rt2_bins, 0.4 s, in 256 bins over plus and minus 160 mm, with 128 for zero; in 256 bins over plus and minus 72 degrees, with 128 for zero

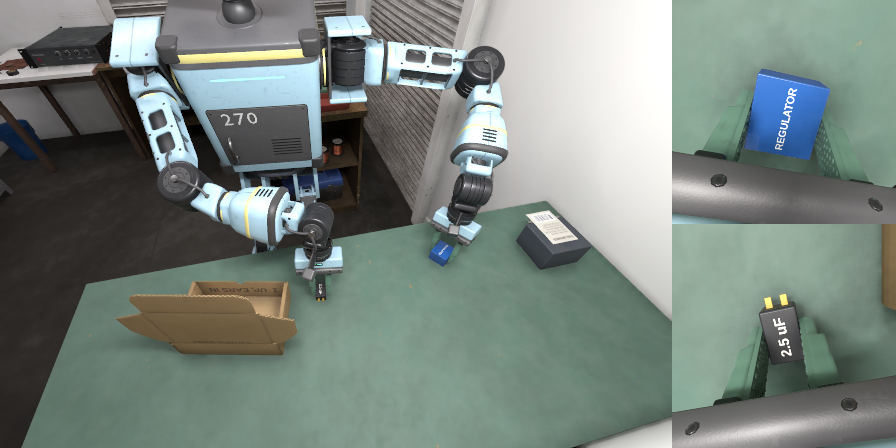R 474 126 19, 20 -2 -98, -5 -100 1, 26. L 397 477 20, 14 -16 -98, -76 -65 -1, 48. Base. Camera 884 132 701, -68 6 -73, 11 99 -1

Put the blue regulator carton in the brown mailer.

0 130 116 188 128 128 128 198 128 128 128 128 128 128 149 128 128 128
